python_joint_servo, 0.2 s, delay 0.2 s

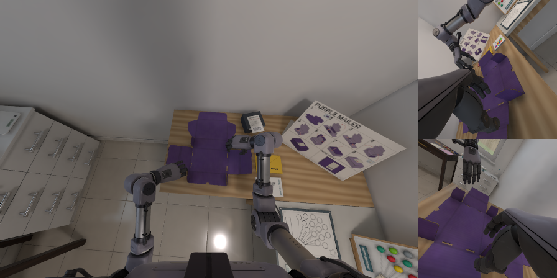R joints 7 -1 106 39 -100 -60, 431 -141 121, -5 9 -99, 30 95 7, 53, tips 15 10 124, 23 76 125, 5 79 125, -14 79 122, -35 79 109. L joints -23 2 132 41 -82 -78, 316 162 117, 31 -5 -95, -20 97 -12, 52, tips 15 -13 124, 23 -80 125, 5 -80 125, -14 -80 122, -36 -83 109. Torso joints 569. Base. Head 0 69. Camera 216 0 856, 36 0 -93, 0 -100 0
right.servo_j([0.124, -0.026, 1.843, 0.688, -1.741, -1.043])
right.gripper.move(0.053)
right.move_thumb(0.015, 0.010, 0.124)
right.move_index(0.023, 0.076, 0.125)
right.move_middle(0.005, 0.079, 0.125)
right.move_ring(-0.014, 0.079, 0.122)
right.move_little(-0.035, 0.079, 0.109)
left.servo_j([-0.404, 0.035, 2.295, 0.707, -1.424, -1.367])
left.gripper.move(0.052)
left.move_thumb(0.015, -0.013, 0.124)
left.move_index(0.023, -0.080, 0.125)
left.move_middle(0.005, -0.080, 0.125)
left.move_ring(-0.014, -0.080, 0.122)
left.move_little(-0.036, -0.083, 0.109)
torso.move(0.569)
base.move(0.000, 0.000, 0.000)
head.move(0.001, 1.200)

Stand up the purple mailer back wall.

right.servo_j([0.209, -0.049, 1.743, 0.682, -1.775, -1.190])
right.gripper.move(0.033)
right.move_thumb(0.016, 0.022, 0.124)
right.move_index(0.023, 0.071, 0.125)
right.move_middle(0.005, 0.073, 0.125)
right.move_ring(-0.014, 0.075, 0.122)
right.move_little(-0.034, 0.076, 0.109)
left.servo_j([-0.625, 0.007, 2.359, 0.770, -1.202, -1.763])
left.gripper.move(0.043)
left.move_thumb(0.015, -0.019, 0.124)
left.move_index(0.023, -0.075, 0.125)
left.move_middle(0.005, -0.076, 0.125)
left.move_ring(-0.014, -0.076, 0.122)
left.move_little(-0.035, -0.077, 0.109)
head.move(-0.001, 1.200)
